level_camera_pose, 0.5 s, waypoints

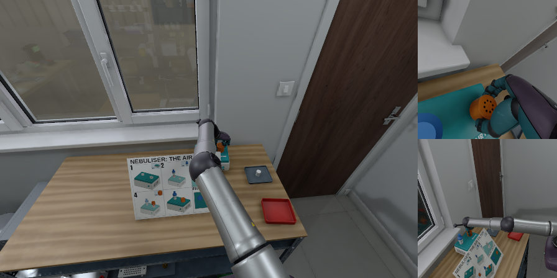R 69 712 782, 1 100 0, 78 0 62, 43, tips 15 16 124, 24 74 126, 6 73 126, -10 40 66, -22 39 60. Base. Camera 1694, 0 64 77, 100 0 0
R517678446501600500578500562043t500500500i500500500m500500500r500500500l500500500 B500500500

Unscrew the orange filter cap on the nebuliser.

R517678445500600499497501600024t502531492i498485496m499486495r500500495l501500497
